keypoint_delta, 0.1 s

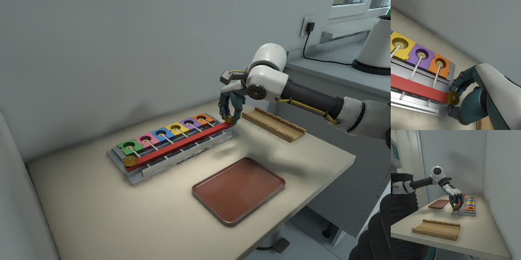R 113 368 665, 0 100 0, -45 0 89, 21, tips 13 27 124, 24 64 125, 6 63 125, -10 40 63, -21 39 57. Base. Camera 425, 1 53 85, 100 -2 0

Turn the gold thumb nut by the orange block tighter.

R499499500490501513511501489t505529489i498485495m500484493r500500498l500500499 B500500500
